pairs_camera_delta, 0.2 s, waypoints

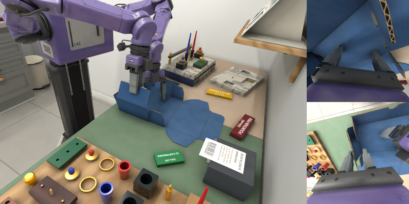R -62 -51 674, -13 90 41, 44 -32 84, 30. L -3 -21 823, 1 94 33, 95 -11 29, 87. Base. Camera 466, 8 -82 -57

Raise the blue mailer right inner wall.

R: position x=+1 y=-4 z=-40 rotation rx=+9.7 ry=+3.4 rz=-4.4 | L: position x=+1 y=+12 z=+7 rotation rx=+0.4 ry=-0.1 rz=-0.1 grip=+1 | base forward=+0 left=+0 turn_left=+0.0
